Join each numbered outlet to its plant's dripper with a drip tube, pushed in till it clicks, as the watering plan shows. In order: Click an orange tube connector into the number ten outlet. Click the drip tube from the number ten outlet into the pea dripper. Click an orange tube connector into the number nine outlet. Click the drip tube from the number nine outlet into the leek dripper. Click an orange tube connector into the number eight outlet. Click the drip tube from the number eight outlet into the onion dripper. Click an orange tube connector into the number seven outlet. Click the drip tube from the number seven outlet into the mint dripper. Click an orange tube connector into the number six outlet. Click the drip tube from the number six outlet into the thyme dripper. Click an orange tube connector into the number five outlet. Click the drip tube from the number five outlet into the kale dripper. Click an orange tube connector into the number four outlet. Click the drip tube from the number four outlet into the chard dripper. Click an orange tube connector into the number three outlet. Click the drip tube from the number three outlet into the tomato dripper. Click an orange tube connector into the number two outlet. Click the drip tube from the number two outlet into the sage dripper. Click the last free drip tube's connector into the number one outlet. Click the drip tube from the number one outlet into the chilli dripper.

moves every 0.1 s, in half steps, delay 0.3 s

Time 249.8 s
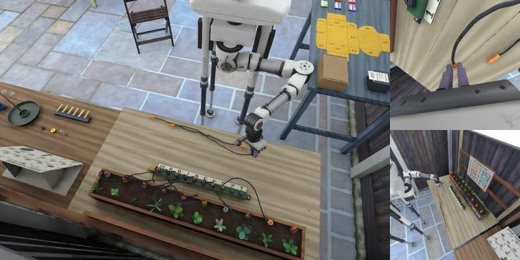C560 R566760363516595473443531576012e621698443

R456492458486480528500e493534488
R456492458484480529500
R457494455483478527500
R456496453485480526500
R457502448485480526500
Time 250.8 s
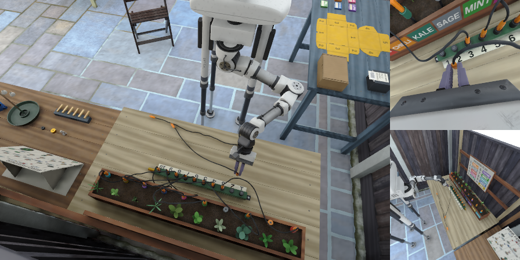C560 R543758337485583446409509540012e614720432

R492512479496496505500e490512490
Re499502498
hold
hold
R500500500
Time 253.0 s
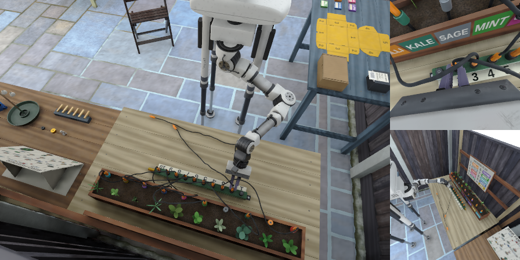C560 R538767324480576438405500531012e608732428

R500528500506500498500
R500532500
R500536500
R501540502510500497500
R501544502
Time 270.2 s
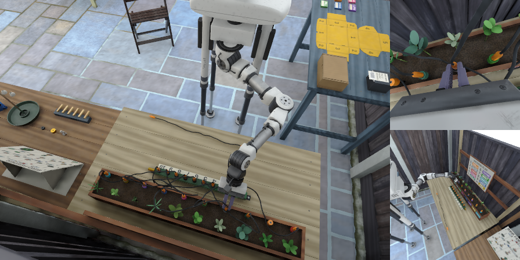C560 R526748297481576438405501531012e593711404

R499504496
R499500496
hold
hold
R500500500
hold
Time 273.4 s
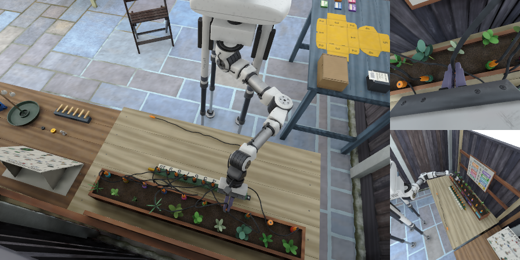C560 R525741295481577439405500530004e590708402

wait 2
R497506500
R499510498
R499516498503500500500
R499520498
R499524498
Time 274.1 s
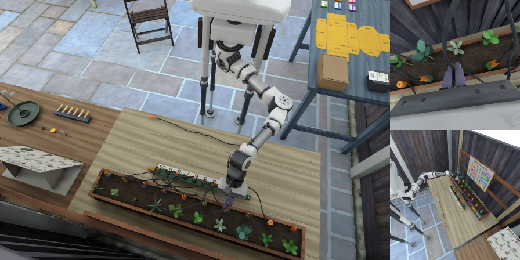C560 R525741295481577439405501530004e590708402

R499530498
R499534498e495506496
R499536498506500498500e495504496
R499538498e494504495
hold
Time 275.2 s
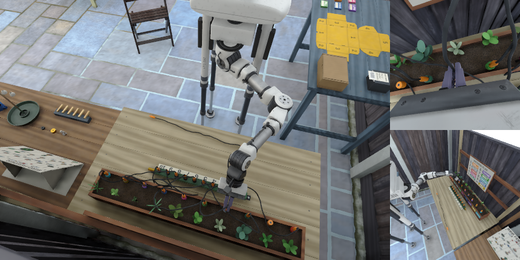C560 R525741295481576438405500530004e591708402

hold
hold
R504550499
R504554499
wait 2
R503554498
hold
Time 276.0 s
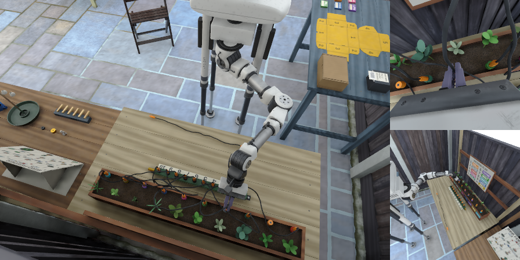C560 R525741295480576438405500530004e591709402

hold
R503558498512498496500
R502562496
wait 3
R502568496
R502572496
hold
hold
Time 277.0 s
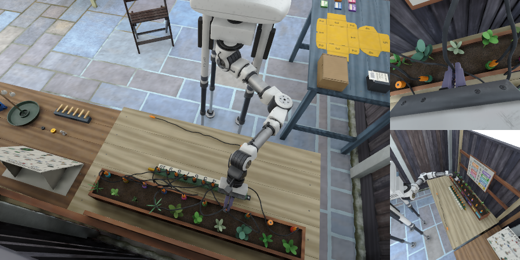C560 R525741295480576438405499530004e591709402

hold
hold
R503534500509500496500
R501508502508500497500
R501502502
hold
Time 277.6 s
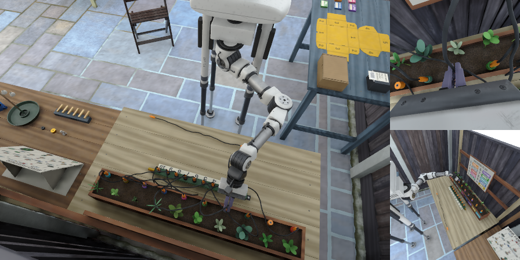C560 R525742295480575437405499530004e591710402

R500502500
hold
hold
R501502502500500500522
hold
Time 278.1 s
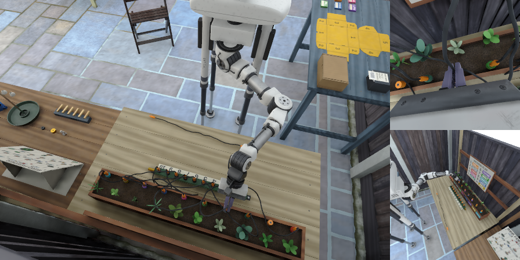C560 R526742295481577439405500530004e590709402

hold
hold
R502500503
R507496522e517494513
R514490547499500498500e535490527
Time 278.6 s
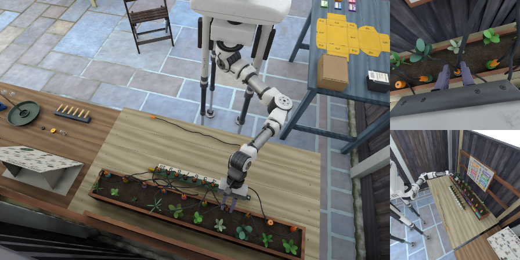C560 R526742295481577440405500530026e590709402

R525488571502504493500e551484542
R531488589506510488500
R533486600510514483500
R534486604512518479500e548466552
R535492606514522475500
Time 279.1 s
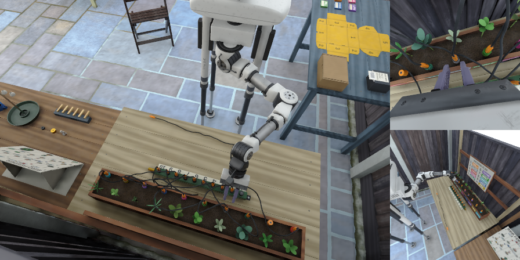C560 R530740307482578441405503532026e597707407

R536498603514522472503
R530506592514522472500e526464538
R527512577516524471506e520462530
R523518565516524471500e507464517
R520524555516522471509
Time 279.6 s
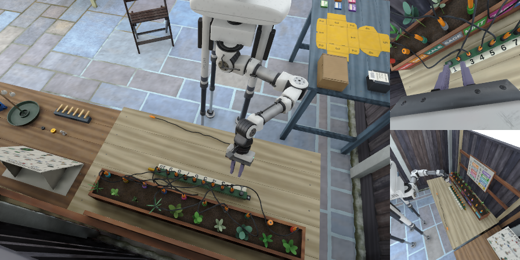C560 R539738334491587452415518549026e610699421

R519526550514522472500
R518524549514524472503
R519524550514524472500
R518524549514522472500
R520526547514522472500e494472499
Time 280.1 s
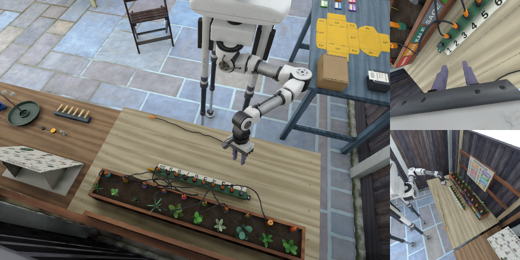C560 R544744351506593464434531569038e612691426

R517524547514522472503e492470496
R518522549514522472500e492474496
R518524549514522472500e490478493
R520524547514522472500
R519522546514522472500
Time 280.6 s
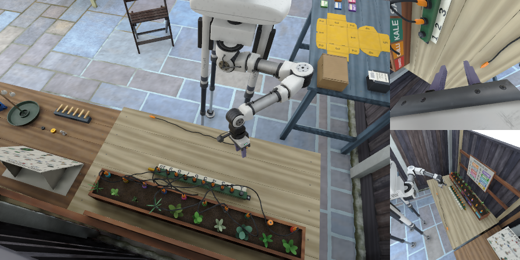C560 R549750364524593474459534585041e611684427

R519520546514522472500
R519520546514522472500
R519522546514522472500
R519522546514522472500
R518522544514522472500e478486477
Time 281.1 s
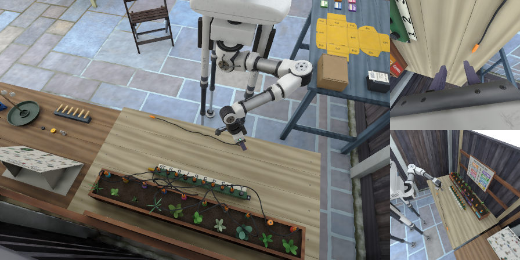C560 R555756377543588479487530595041e608679425

R516524538514522472500e472490468
R513528528513522473500
R510534520513520473500
R505538511513520473500
R504540502512520476500
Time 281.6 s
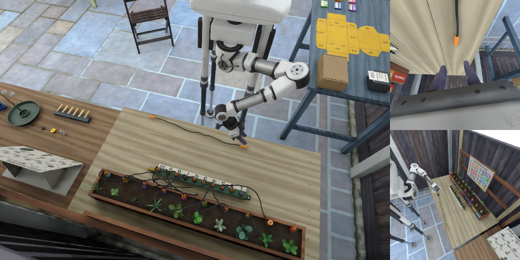C560 R559762388561577478514517598041e603676418

R503532500510516483500
R503522500506510488500
R500512500502504493500
hold
hold
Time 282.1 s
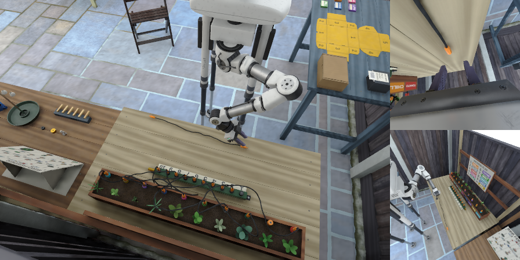C560 R561772390571565474533502595041e593682407

hold
R500512493500500500486
R498526487501498502481
R496532488
R497532492
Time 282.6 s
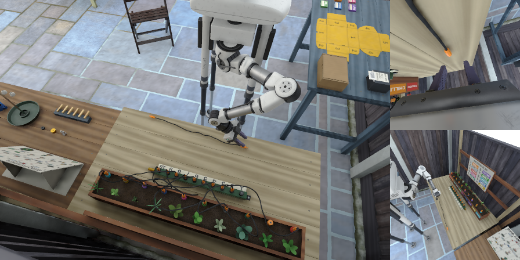C560 R561773390572564474533500594041e592683405

R498528497
R499522498
R501512502
R501504502
hold
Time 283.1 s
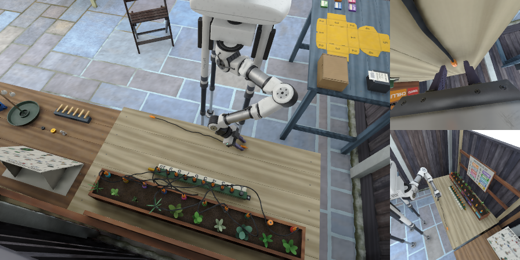C560 R560781387572565475533500595041e590689403

R500500500500500500478
hold
hold
hold
hold
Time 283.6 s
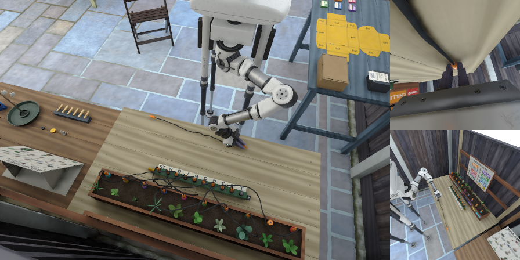C560 R560782387572565475533500595012e590690402

hold
R500488500498494507500
R497474500494490512500
R498462501491484519500
R497454500488482524500e538458544
R496454498486480525500e541460549
R496456495486478525500
R497464485487478527500
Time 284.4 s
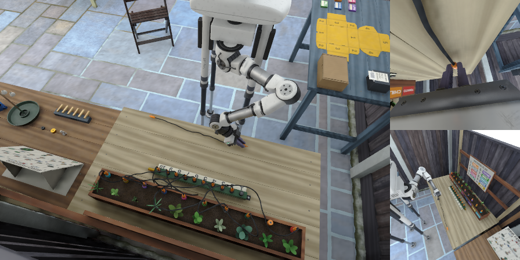C560 R560777387568570477525507596012e595687407

R497472475487478527500
R495482466487478527500
R496488461486478528500
R495490456486478528500
R495488456486478528500
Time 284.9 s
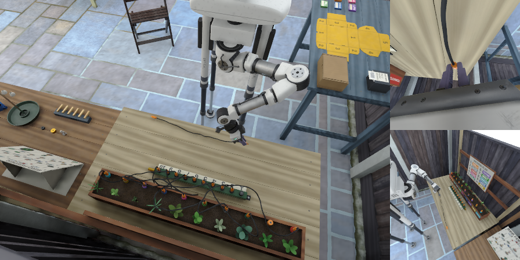C560 R559766384554582480502522597012e605680420

R495488456486478528500
R495490456486478528500
R495490456486478528500e517522523
R494490455486478528500e514520519
R494490455486478528500
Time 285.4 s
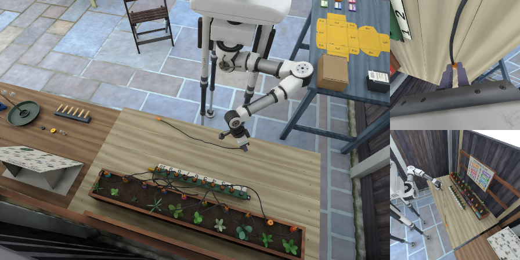C560 R558763373535591478475532591012e612685429

R496490454486478528500
R496490454486478528500
R496490454486476528500
R496490454484478529500
R496492454484478529500
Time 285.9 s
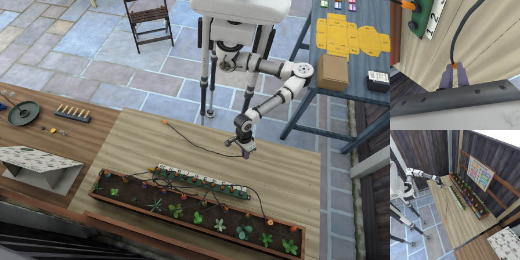C560 R556760361516594471448533579012e616692434

R496492454486478528500e504536509
R495492452486478528500e502534506
R495492452486478528500e500536503
R495496449486478528500
R491504444487478527500
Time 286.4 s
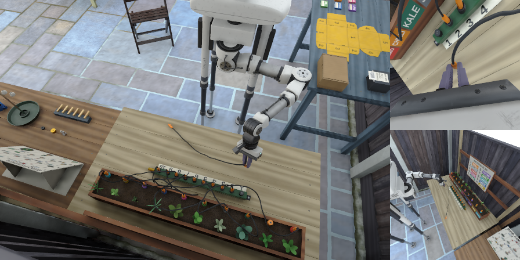C560 R555758348498592460425525561012e618702437

R486512441487480527500
R482520434488480524500
R480528433488482521500e475548473
R480528443490486517500e477536475
R485522459492490513500
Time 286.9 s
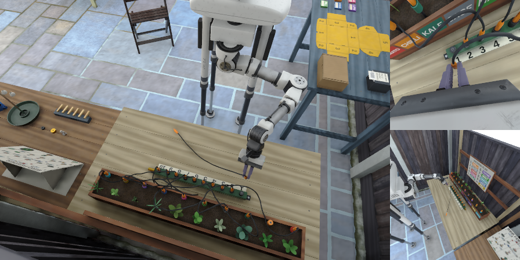C560 R553758333485584447410510542012e617714435

R492512479
R497502492
hold
hold
hold
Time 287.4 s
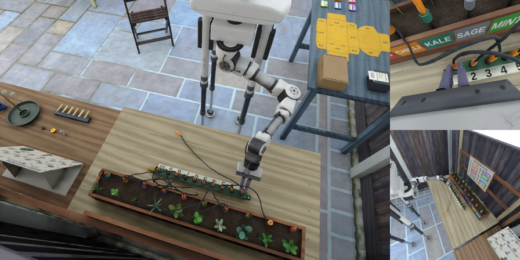C560 R549764320480577439405500531012e612724430

hold
hold
hold
R501504502497500500500
R501506502494500499500
R501508502493500498500
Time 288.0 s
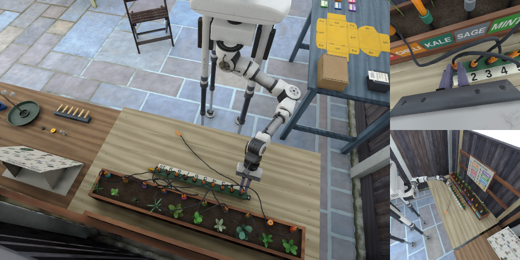C560 R549764320481577439405500531012e612724430

R500508500493500498500
R500510500
R500512500
R500512500
R500510500
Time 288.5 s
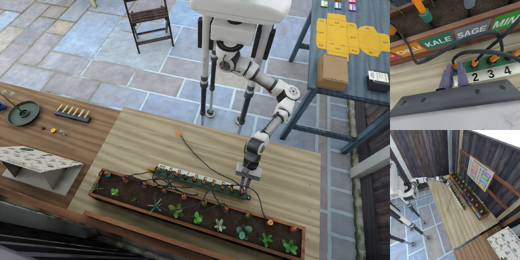C560 R549765320482574435405503530012e612726432

R501512502502500499500
R501516502504500499500
R500518500
R500520500504498499500
R500524500
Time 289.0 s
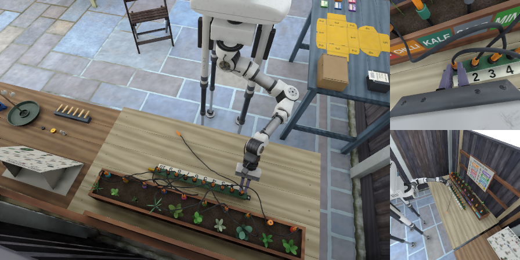C560 R549768320482574435405503531012e612728432

R500526500506500498500
R500530500
R500534500
R501532502506500498500
R501536502508500497500e496498491
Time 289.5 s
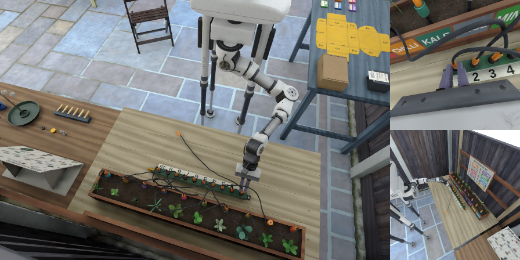C560 R549769320482574435405503530012e611729432

R500542503510500497500
R500546503
R500504497500500500500
hold
hold
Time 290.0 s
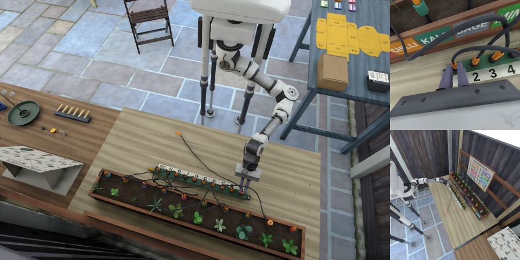C560 R549769320481574435405503530012e611729432

hold
hold
hold
R500502497
R500498497
hold
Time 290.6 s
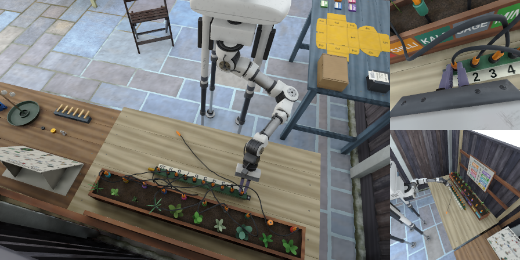C560 R549769320481574435405503531012e611729433

hold
hold
R500500500500500500500
hold
hold
hold
R500500500500500500514
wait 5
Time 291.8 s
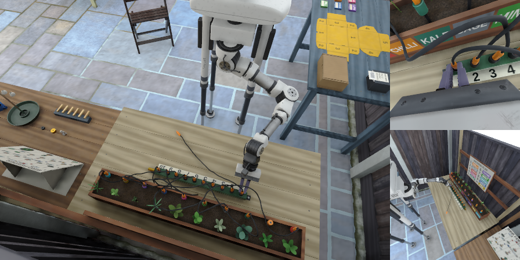C560 R549769320482574436405503530012e611729432

R503498508
R508494528
R515488551503498500500
R522480573510498503500e530486555
R515476585518498504500e529474550
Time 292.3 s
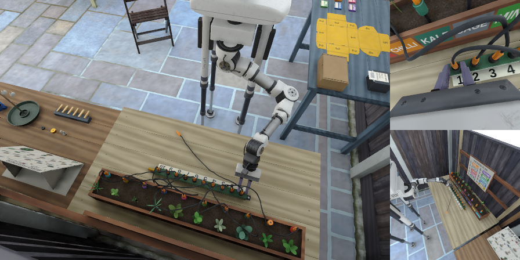C560 R549769321482574436405503531026e612729433

R493478585528498507500e522464526
R468482575535500511504
R448486565538502512500
R438488558538504512507
R433490554537506513500
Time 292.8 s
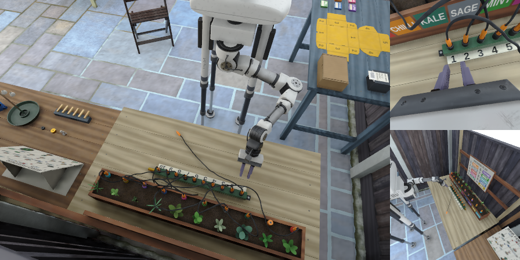C560 R552764340480581445404496529026e618724444

R432490552537506513508e482484456
R432488552538506512500
R433488554537504510500
R431490555537502510500
R429492555537500510504e475496456
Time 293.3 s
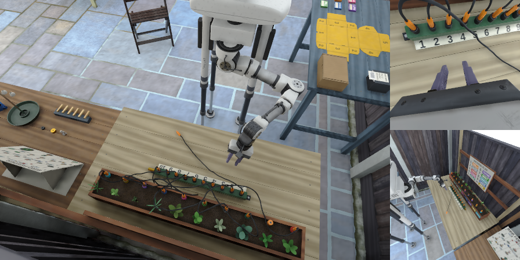C560 R536761356469592475407475527035e616719435

R427494556538496507500e471496454
R427496559537494503500
R425496560536490501500
R425500557536488498500
R427502556535486497500e460502455
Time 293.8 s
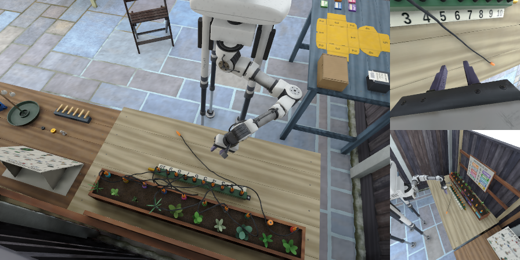C560 R517758371461592508410460516039e609718423

R429504555532482494503e463500460
R433506554531480492500e460502462
R433508551532480489500e457504462
R435508550531480488500e456506463
R437510549528478487500e455506466
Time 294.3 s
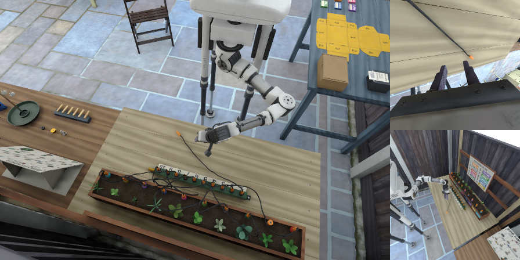C560 R497758387460586532408461491039e599719411

R437510549528478487500e455508469
R437510546529480489500e454512472
R442514543530480490500
R450524537528480492500
R464538529528480494500
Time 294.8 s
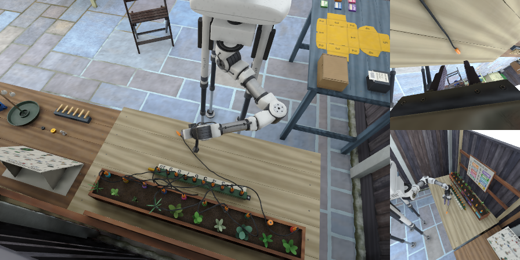C560 R479761400462579547410478464042e586720401

R479546515525482497500
R490542507519486499500
R497532502512492499500
R500516500506496501500
R500504500
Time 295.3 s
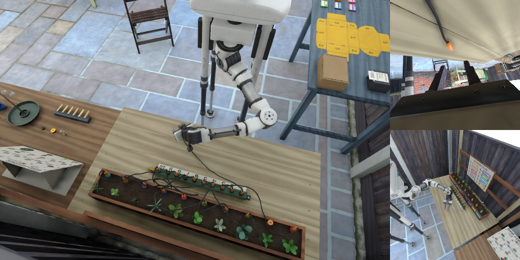C560 R467769409457568560417496444042e579729399

R500498500500500500500
hold
R503508500500500500480
R505528504500498500500
R505540504500496500500e507512510
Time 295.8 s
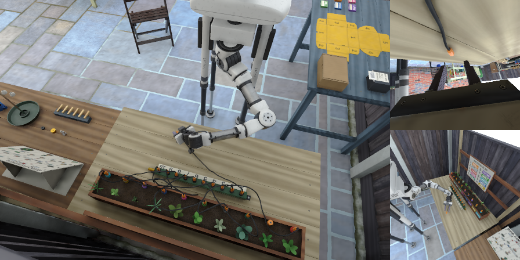C560 R467773409455564562419500441042e579733401

R504540502
R501530502
R498516501
R500504500
hold
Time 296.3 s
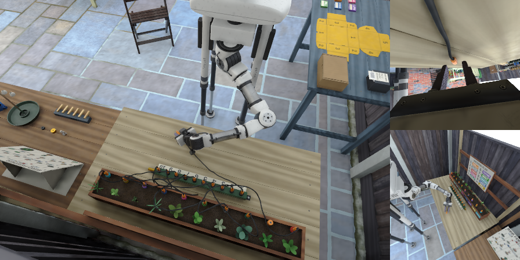C560 R468780410454564561420500440026e580736403

R500500500500500500478
hold
hold
hold
hold
hold
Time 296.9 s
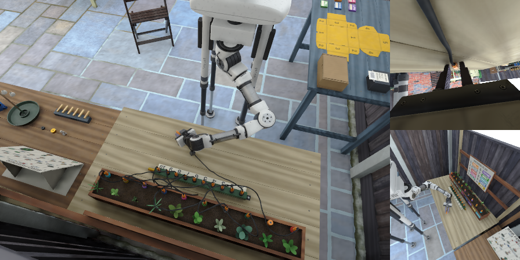C560 R468782410454564561420500440019e580737403

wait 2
R502476499494502499500
R505450496488504497500
R516430488482508496500
R531420478476510495500e515426484
R552430462472512493500e530420493
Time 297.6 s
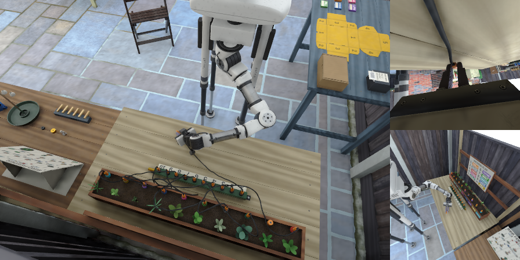C560 R468779410455566560420499440012e580736402

R571444448471514494500
R581456438471514494500
R584460436470512492500
R585462437470512492500e546448528
R585464437472514493500e545448531
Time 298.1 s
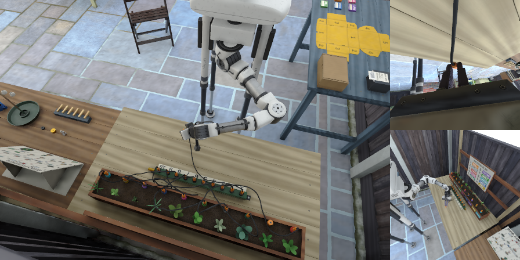C560 R481761400464581546414490451012e586718400

R586464435472514493500
R586466432470512492500
R588468433470512492500
R588470433470512492500e537470540
R588472433470512492500e536468543
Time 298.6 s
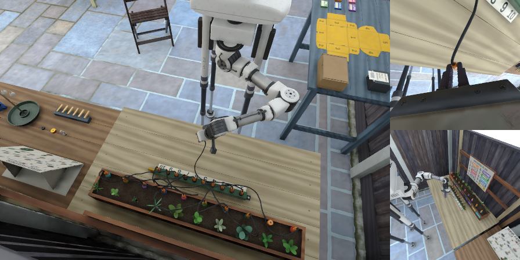C560 R504751383474593525408484465012e598704408

R589474432470514492500
R588476431470514492500
R588480431470512492500e527490540
R589484432468512494500e526494543
R591484431468512494500e524502539
